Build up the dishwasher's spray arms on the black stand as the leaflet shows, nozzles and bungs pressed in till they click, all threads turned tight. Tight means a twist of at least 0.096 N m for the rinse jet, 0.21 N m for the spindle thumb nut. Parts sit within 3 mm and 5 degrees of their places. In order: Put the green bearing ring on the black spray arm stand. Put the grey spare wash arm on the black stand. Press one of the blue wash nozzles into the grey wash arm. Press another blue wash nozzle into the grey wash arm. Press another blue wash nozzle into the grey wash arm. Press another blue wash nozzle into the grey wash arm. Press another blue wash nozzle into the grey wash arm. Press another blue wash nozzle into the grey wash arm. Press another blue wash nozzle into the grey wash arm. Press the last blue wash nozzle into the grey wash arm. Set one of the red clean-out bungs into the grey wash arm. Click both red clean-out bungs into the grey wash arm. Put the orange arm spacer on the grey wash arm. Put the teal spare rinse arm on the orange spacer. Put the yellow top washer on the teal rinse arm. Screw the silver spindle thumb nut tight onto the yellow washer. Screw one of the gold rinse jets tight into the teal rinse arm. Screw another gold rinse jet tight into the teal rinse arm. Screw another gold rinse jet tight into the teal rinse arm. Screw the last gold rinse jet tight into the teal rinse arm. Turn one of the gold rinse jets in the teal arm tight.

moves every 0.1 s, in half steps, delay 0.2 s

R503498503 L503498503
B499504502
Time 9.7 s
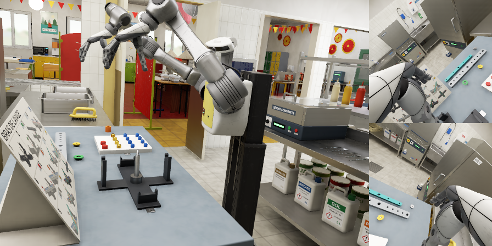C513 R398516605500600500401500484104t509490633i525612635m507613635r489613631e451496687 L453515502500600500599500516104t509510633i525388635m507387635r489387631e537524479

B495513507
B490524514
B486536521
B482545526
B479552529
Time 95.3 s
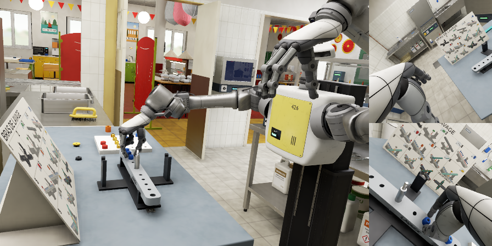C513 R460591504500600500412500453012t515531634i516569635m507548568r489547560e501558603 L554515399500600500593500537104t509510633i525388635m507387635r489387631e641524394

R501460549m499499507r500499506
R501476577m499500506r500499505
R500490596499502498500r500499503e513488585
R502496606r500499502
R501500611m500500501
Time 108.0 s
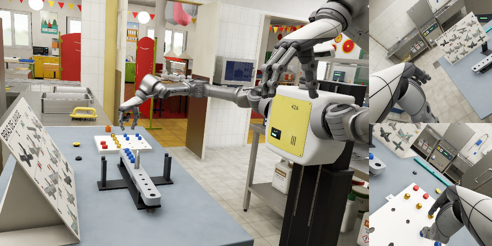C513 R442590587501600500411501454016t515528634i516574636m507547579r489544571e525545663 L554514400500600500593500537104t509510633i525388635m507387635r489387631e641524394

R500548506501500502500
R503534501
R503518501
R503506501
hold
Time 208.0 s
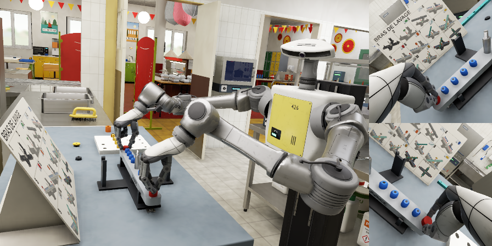C513 R450593528500600500412500453008t516532634i517565636m507549568r489546560e505563621 L488590438500600500598500521000t517456634i525446635m507446635r489445632e591567409

R503498501t504531488
Rt504531488
Rt504531488
Rt504531488
R500500500t502519494i503480493 L504498500t500498499i500499500m500499500r500499500
R501502502t500503499i500496499 L504480500t499506500i501492501m500492501r500492501
Rt500499500i500501500 L506458498t497516500i501483501m500482501r500482501
L514440497t497519500i500480500m500480500r500480500
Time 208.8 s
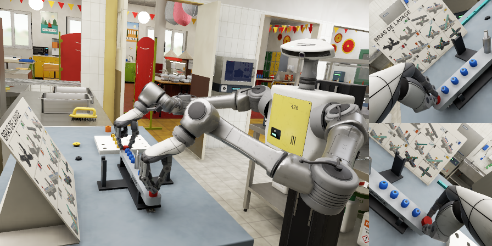C513 R450593528500600500412500453009t516532634i517565636m507549568r489546560e505563621 L488590438500600500598500521000t518456634i526445635m507446635r489445632e591567409

Ri500501500 L531436491m500486500r500488499
Rt500500499 L556444479500502500500t499506500i499493499r500495499
R503496501t499497500i499504500 L578452469500504500500i499498500
R503478501t499493500i499510499m500501503r500498504 L591458464i499500500
R500462506t498491500i499512499m500498507r500499506 L597462463501502497500
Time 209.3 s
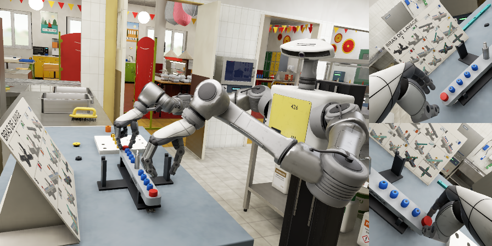C513 R450593528500600500412500453012t515530634i517567636m507549568r489546560e505563621 L495576435500600500598500521035t514475634i526423635m507424635r489424631e595560405

R496452517t499491500i500511500m500496507r500499506 L599464463501504497500
R487456535501502502500t499495500i500506500m500499506r500499506 L598466461
R478468560t500499500i500502500m500500505 L598468461501502497500
R470482580500502500500m500501504r500499503 L599472463501504497500
R466488592 L599474463
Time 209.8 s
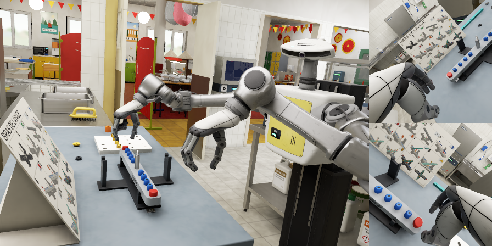C513 R449584532500600500411500454029t513519634i516582635m507546576r489544568e504558624 L520565424499600500598501518036t514476634i525423635m507423635r489423631e619553395

R464492597500502500500 L600476460499502498500e623448497
R461492600500504500500m500500501 L602478459501504497500e629436509
R464494597500504500500 L598482461e628426522
R467498589 L588486467502502499500e598470523
R467498583500502500500 L579488470500502500500e558534512
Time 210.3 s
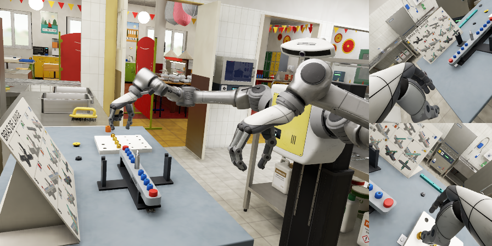C513 R439580556500600500410500455029t514520634i516582635m507547580r489543571e510554639 L548559413499600500599501515036t514476634i525423635m507423635r489423631e653539393

R464500586500504500500 L570494471499502498500e538566505
R462502593 L562496472
R464502597501502502500 L549496482500502496500
R465504599501504502500 L533496490
R464506597e511488519 L518498496
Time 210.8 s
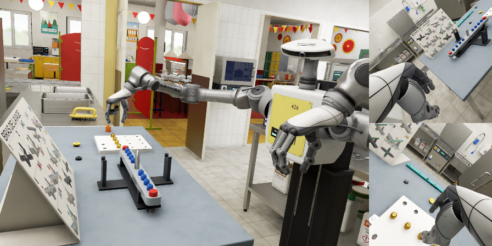C513 R429580581501600500409500458029t514520634i516582635m507547580r489543571e516551650 L568556405499600500599501513036t514476634i525423635m507423635r489423631e671547397

R462508598500502500500
R462508598500504500500
R463510595 L502498499
R465512594501504502500
R465514594
